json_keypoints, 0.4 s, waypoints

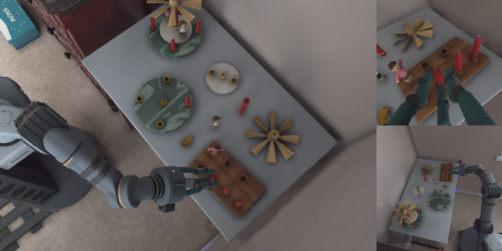R 468 -585 72, 70 -31 -64, -6 -92 39, 30. Camera 323 -652 1051, 20 23 -95, 77 -63 0
{"arm": {"points": [383.5, -547.1, 148.5, 469.4, -561.8, 62.5, 466.4, -607.5, 81.6]}}

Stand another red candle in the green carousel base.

{"arm": {"points": [385.1, -547.2, 147.4, 471.2, -562.1, 61.5, 468.1, -607.8, 80.7]}}
